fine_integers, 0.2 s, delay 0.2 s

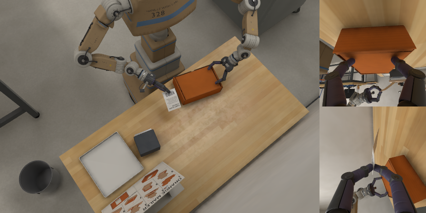R 429 -182 170, 82 52 -24, -30 4 -95, 0, tips 0 -5 145, 0 6 145. L 441 132 90, -7 -61 -79, 99 -14 2, 85, tips 0 51 146, 0 -50 147. Base. Camera 934 -560 1613, -29 19 -94, 49 87 3
42907,-18163,17024,-15231,10522,-5733,0,0,-526,14476,0,559,14538,44093,13232,9023,19791,17100,-6662,8502,0,5143,14554,0,-5019,14677,0,0,0

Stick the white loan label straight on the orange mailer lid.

41219,-9403,16910,-15290,10707,-5694,0,0,1330,13398,0,-2119,12897,43981,13266,8708,19812,17228,-6803,8864,0,5459,14651,0,-5033,14668,1,3,1
